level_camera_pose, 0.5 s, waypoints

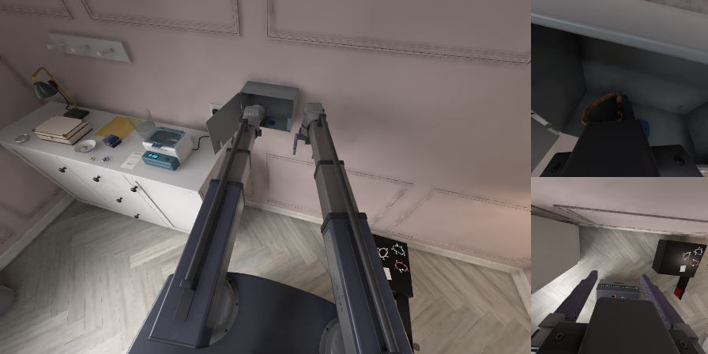R 186 694 691, 0 100 0, 96 0 -28, 80. L -14 578 865, 14 51 85, 98 -22 -3, 7. Camera 1596, 0 78 62, 100 0 0
R546673423500600500596500472080 L497644466514551585598478497007

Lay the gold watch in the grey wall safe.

L497648467513557581598480498021
